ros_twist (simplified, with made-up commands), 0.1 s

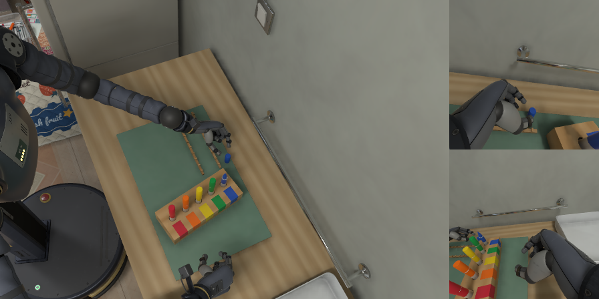R 588 -284 180, -5 71 -70, 100 7 0, 17, tips 15 25 124, 15 69 126, 7 44 74, -10 40 66, -22 39 60. L 671 105 71, 42 -57 -71, -80 -60 1, 16, tips 15 -25 124, 15 -69 125, 7 -43 74, -10 -40 66, -21 -39 60. Base. Camera 491 -528 1302, 13 45 -88, 99 -12 9

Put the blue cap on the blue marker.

right_twist: {linear: {x: 0.000, y: 0.000, z: 0.000}, angular: {x: 0.00, y: 0.00, z: 0.00}}
right_gripper: {position: 0.017}
right_thumb: {thumb_x: 0.000, thumb_y: 0.000, thumb_z: 0.000}
right_index: {index_x: 0.000, index_y: 0.000, index_z: 0.000}
right_middle: {middle_x: 0.000, middle_y: 0.000, middle_z: 0.000}
right_ring: {ring_x: 0.000, ring_y: 0.000, ring_z: 0.000}
right_little: {little_x: 0.000, little_y: 0.000, little_z: 0.000}
left_twist: {linear: {x: 0.030, y: -0.038, z: -0.070}, angular: {x: 0.00, y: 0.00, z: 0.00}}
left_gripper: {position: 0.016}
left_thumb: {thumb_x: 0.000, thumb_y: 0.000, thumb_z: 0.000}
left_index: {index_x: 0.000, index_y: 0.000, index_z: 0.000}
left_middle: {middle_x: 0.000, middle_y: 0.000, middle_z: 0.000}
left_ring: {ring_x: 0.000, ring_y: 0.000, ring_z: 0.000}
left_little: {little_x: 0.000, little_y: 0.000, little_z: 0.000}
cmd_vel: {linear: {x: 0.000, y: 0.000}, angular: {z: 0.00}}
